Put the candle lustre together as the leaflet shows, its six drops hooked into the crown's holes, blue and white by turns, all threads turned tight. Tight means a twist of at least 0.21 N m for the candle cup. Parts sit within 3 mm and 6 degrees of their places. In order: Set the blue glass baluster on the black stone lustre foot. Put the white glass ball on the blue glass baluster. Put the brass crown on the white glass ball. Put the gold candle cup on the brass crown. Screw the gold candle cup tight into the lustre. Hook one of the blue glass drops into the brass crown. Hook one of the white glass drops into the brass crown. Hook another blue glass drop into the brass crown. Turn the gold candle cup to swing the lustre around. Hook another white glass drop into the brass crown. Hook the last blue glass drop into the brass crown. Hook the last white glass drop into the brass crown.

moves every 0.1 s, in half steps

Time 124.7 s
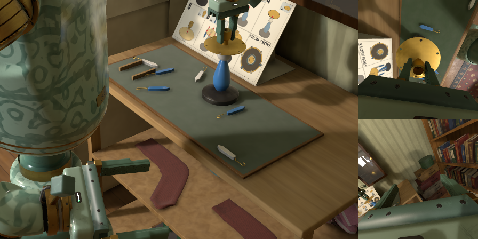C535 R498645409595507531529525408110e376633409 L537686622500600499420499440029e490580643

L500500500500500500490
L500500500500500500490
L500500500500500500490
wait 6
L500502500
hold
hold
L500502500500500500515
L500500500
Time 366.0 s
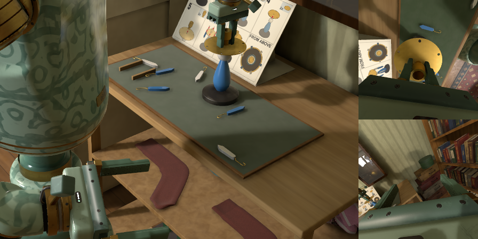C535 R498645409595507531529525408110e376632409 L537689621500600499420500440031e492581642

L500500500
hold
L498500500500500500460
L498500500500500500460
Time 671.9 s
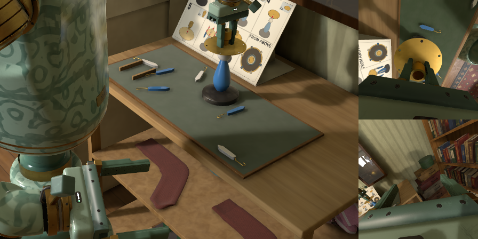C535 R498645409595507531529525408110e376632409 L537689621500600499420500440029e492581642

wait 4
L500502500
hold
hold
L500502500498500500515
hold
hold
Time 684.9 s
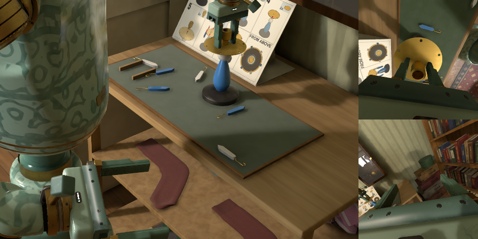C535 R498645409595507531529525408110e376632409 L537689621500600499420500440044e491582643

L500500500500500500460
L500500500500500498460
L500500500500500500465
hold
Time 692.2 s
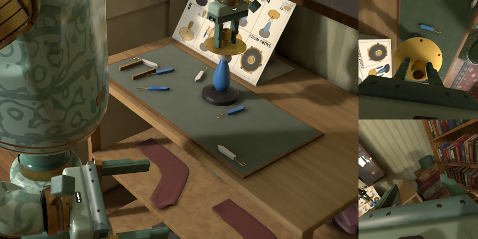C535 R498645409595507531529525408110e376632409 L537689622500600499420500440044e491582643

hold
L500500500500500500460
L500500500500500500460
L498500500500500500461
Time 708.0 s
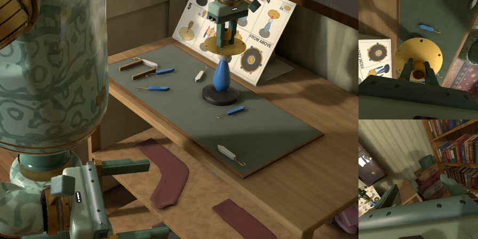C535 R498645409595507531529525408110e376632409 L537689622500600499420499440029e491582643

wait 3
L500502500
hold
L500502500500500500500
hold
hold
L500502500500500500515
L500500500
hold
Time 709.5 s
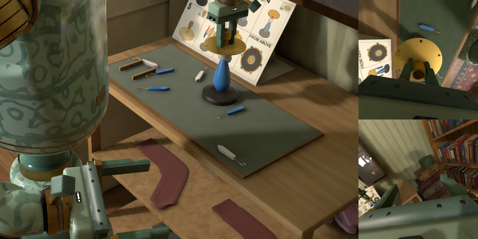C535 R498645409595507531529525408110e376632409 L537689621500600499420499440029e491582643

L500500500500500500490
L500500500500500500490
L500500500500500500490
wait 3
L498502500
hold
hold
L500502500500500500515
hold
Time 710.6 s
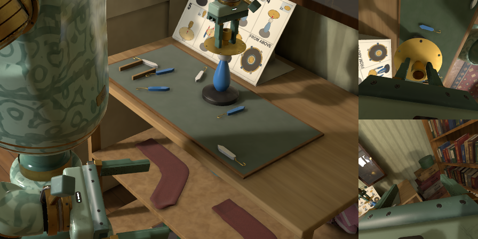C535 R498645409595507531529525408110e376632409 L537689621500600499420500440044e491582643

L498500500
hold
L500500500500500500460
L500500500500500500460
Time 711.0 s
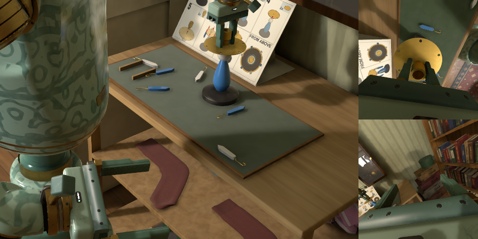C535 R498645409595507531529525408110e376632409 L537689622500600499420500440029e491582643

L500500500500500500467
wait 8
L500502500500500500515
L500500500
hold
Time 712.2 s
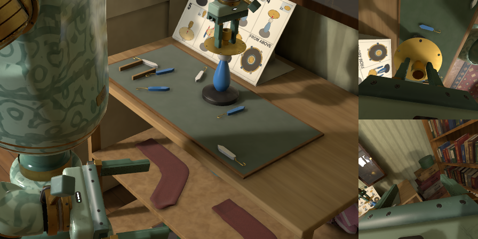C535 R498645409595507531529525408110e376632409 L537689621500600499420500440044e491582642

hold
hold
L498500500500500500460
L498500500500500500460
L500500500500500500460
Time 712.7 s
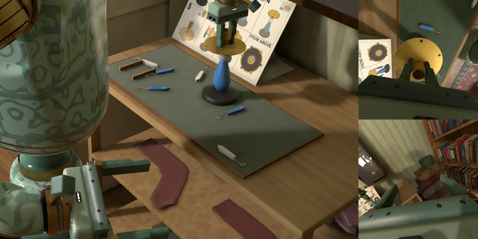C535 R498645409595507531529525408110e376632409 L537689622500600499420500440029e491582642

L500500500500500500490
L500500500500500500490
L500500500500500500490
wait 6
L500502500
hold
hold
L500502500500500500515
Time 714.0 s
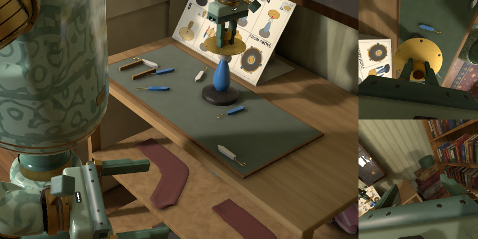C535 R498645409595507531529525408110e376632409 L537689622500600499420500440029e491582642

hold
L498500500
hold
hold
hold
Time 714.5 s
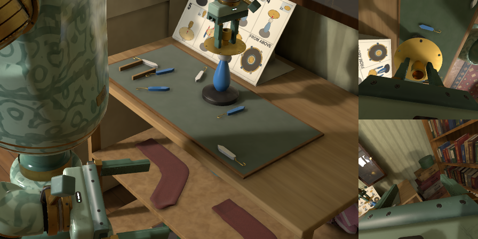C535 R498645409595507531529525408110e376632409 L537689621500600499420500440044e491582642

L500500500500500500460
L500500500500500500460
L500500500500500500460
L500500500500500500490
L500500500500500500490
L500500500500500500490
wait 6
L500502500
hold
hold
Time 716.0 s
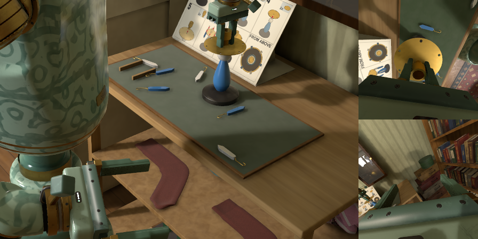C535 R498645409595507531529525408110e376632409 L537689622500600499420500440029e491582642

L500502500500500500515
hold
L498500500
hold
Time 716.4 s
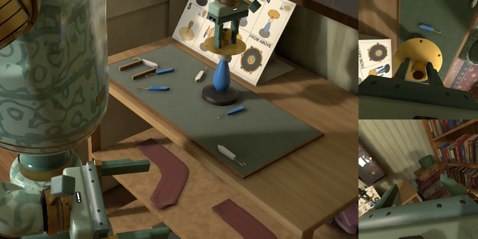C535 R498645409595507531529525408110e376632409 L537689621500600499420500440044e491582642

hold
hold
L500500500500500500460
L500500500500500500460
L500500500500500500465
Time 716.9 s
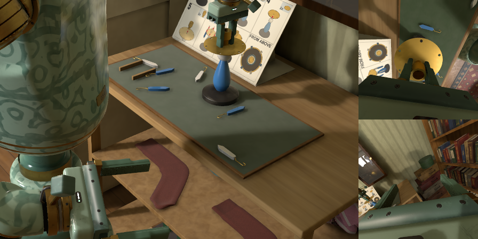C535 R498645409595507531529525408110e376632409 L537689622500600499420500440029e491582642

L500500500
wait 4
L500502500
hold
hold
L500502500500500500515
hold
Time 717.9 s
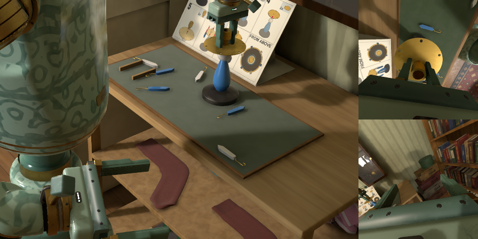C535 R498645409595507531529525408110e376632409 L537689622500600499420500440044e491582642

L500500500
hold
hold
L500500500500500498460
L500500500500500498460
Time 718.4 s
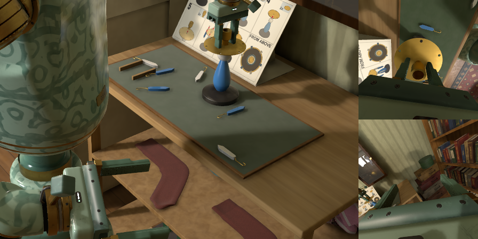C535 R498645409595507531529525408110e376632409 L537689621501600499420500440029e491582642

L500500500500500500460
L498500500500500500490
L498500500500500500490
L498500500500500500490
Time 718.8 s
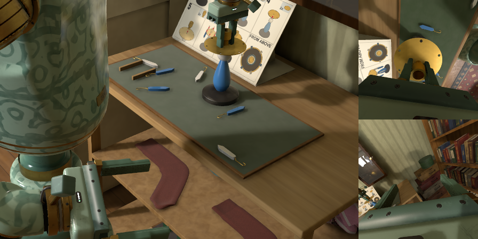C535 R498645409595507531529525408110e376632409 L537689621501600499420500440029e491582643

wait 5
L498502500
hold
hold
L498502500500500500515
hold
L500500502
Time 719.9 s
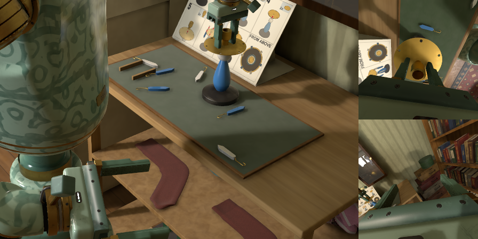C535 R498645409595507531529525408110e376632409 L537689621501600499420500440044e491582643

hold
hold
L500500500
L500500500500500500460
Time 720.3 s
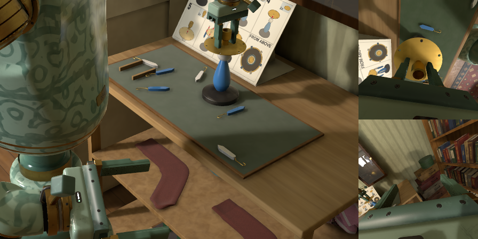C535 R498645409595507531529525408110e376632409 L537689622500600499420500440044e491582643

L500500500500500500460
L500500500500500500460
L500500500500500500490
L500500500500500500490
L500500500500500500490
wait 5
L500502500
hold
hold
L500502500500500500515
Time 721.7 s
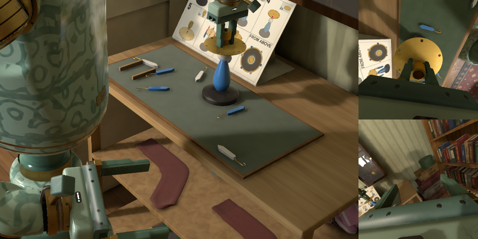C535 R498645409595507531529525408110e376632409 L537689622500600499420500440029e491582642

hold
L500500500
hold
hold
L498500500500500500460
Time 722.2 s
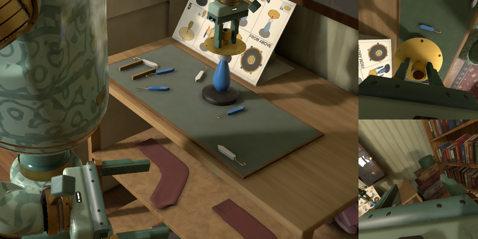C535 R498645409595507531529525408110e376632409 L537689622500600499420500440044e491582642

L500500500500500500460
L500500500500500500468
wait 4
L500502500
hold
hold
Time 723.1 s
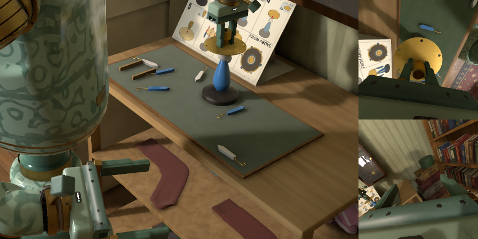C535 R498645409595507531529525408110e376632409 L537689622500600499420500440029e491582642

L500502500500500500515
hold
L498500500
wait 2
L500500500
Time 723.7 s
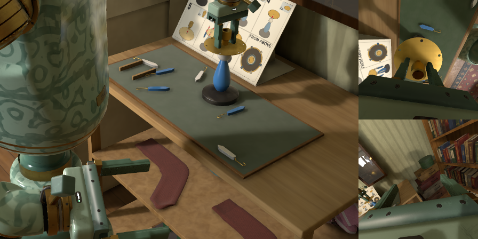C535 R498645409595507531529525408110e376632409 L537689622500600499420500440044e491582642

L500500500500500500460
L500500500500500500460
L500500500500500500470
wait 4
L500502500
hold
hold
